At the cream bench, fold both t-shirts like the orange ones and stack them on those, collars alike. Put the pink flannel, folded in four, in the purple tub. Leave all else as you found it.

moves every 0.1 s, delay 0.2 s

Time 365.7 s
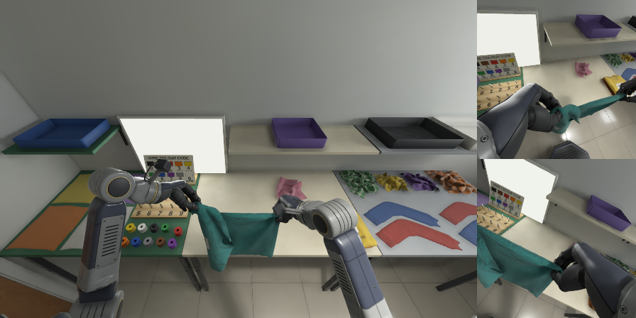C540 R533630328474597500500500600000t517547621i521559626m504555624r487553622l472554609e573632250 L467613329558578479500474404000t515453621i521439626m504441624r488446622l472443609e421626267 E500540

R500506498500500503500 L502504498506504513500
R501505498500500503500 L502504497506504513500
R501505498500500503500 L502505497505504513500
R501506498501500503500 L503505497505504514500e494495507
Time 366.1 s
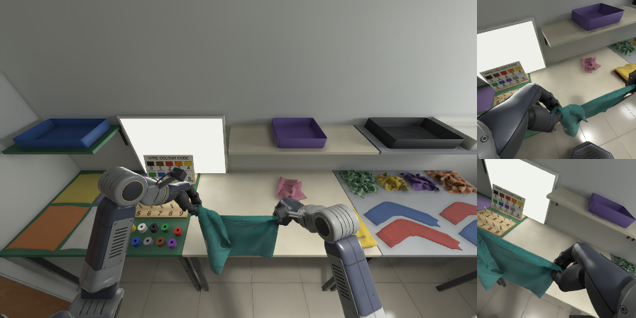C540 R533633328470595500500500600000t517547621i521559626m504555624r487553622l472554609e568634245 L467615328541589483498482402000t515453621i521439626m504441624r488446622l472443609e420625269 E500540

R501506498 L503504497504504514500
R501505497500500502500 L502504498504504513500
R500505498500500503500 L502505498503504513500
R500505498 L502505497503504514500
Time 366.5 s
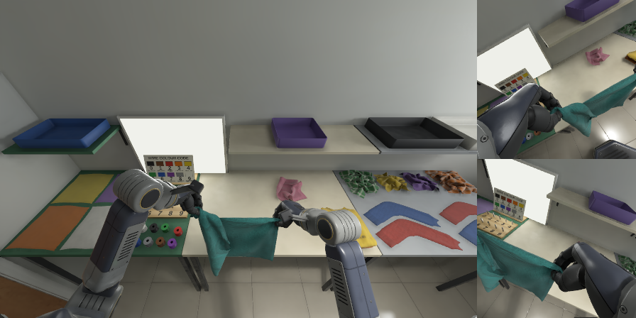C540 R533635328466594500500500600000t517547621i521559626m504555624r487553622l472554609e562635241 L468617328521597488495488401000t515453621i521439626m504441624r488446622l472443609e418623272 E500540

R501505498500500502500 L502504497502504514500
R501505498 L503504498502503513500
R501504498500500502500 L502504498502503514500
R501504497 L502504497501503514500
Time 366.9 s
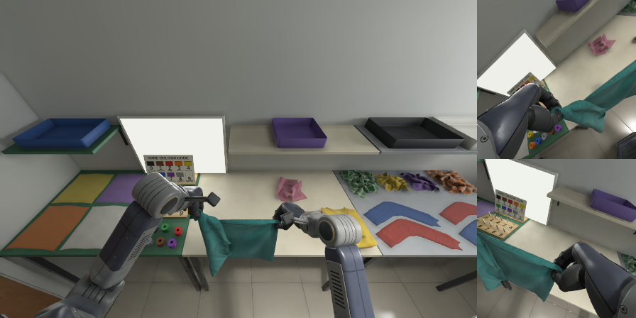C540 R533637327463593500500500600000t517547621i521559626m504555624r487553622l472554609e557636238 L468620327500600491491491401000t515453621i521439626m504441624r488446622l472443609e418620276 E500540

R501504497500500501500 L502504497501503514500
R501504498500500501500 L502504497502503514500e499488514
R502504498500500502500 L502504498502504514500e491478520
R502504497 L501504498501504513500e483465527
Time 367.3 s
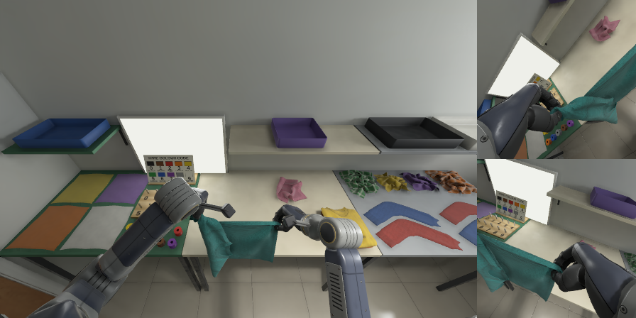C540 R533639327461592500500500600000t517547621i521559626m504555624r487553622l472554609e553636236 L468622327479597494489491401000t515453621i521439626m504441624r488446622l472443609e418617281 E500540

R502503498500501501500 L501504497502503513500e484456532
R501503498 L500504497502503514500e491454532
R501503498500500501500 L500503497502503512500e498459526
R502502498 L501502498501502510500e503466521
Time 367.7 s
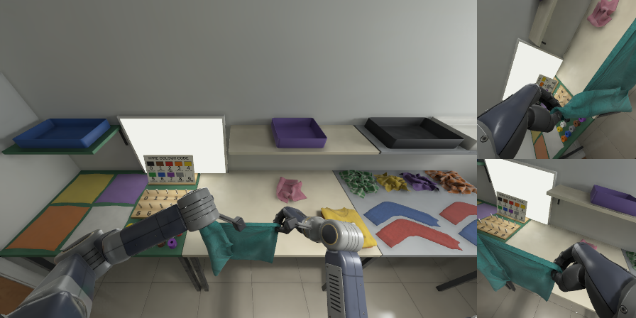C540 R534641326459591500500500600000t517547621i521559626m504555624r487553622l472554609e549635234 L467624326459591499485492401000t515453621i521439626m504441624r488446622l472443609e413603292 E500540

R502501498 L501502498501501508500e505475516
L500501498501501505500e504483510
L500500498
hold
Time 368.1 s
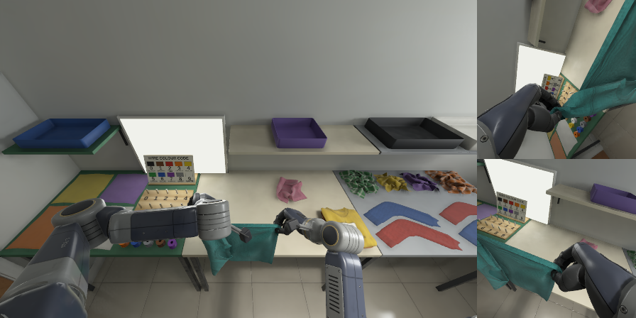C540 R534642326458591500500500600000t517547621i521559626m504555624r487553622l472554609e546635233 L467625326444583502483491402000t515453621i521439626m504441624r488446622l472443609e414588302 E500540

L500499499500500500500
R500500498 L500499499
hold
hold
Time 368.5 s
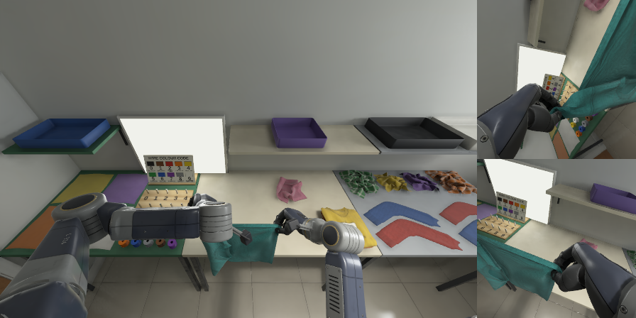C540 R534642326458591500500500600000t517547621i521559626m504555624r487553622l472554609e547635233 L467625326443582503483491402000t515453621i521439626m504441624r488446622l472443609e414586303 E500540

hold
hold
E500502
E500518
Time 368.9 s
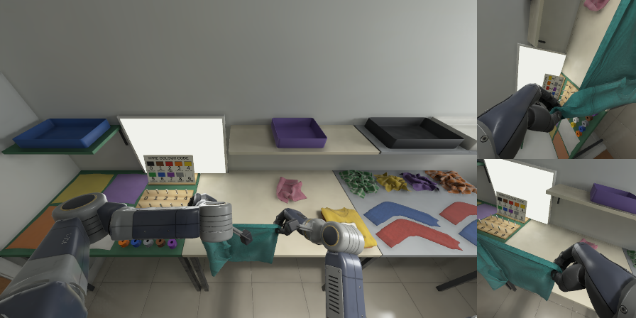C540 R534643326458591500500500600000t517547621i521559626m504555624r487553622l472554609e546635233 L467625326443582503483491402000t515452621i521439626m504441624r488446622l472443609e414586303 E500540

E500541
E500559
E500556
hold
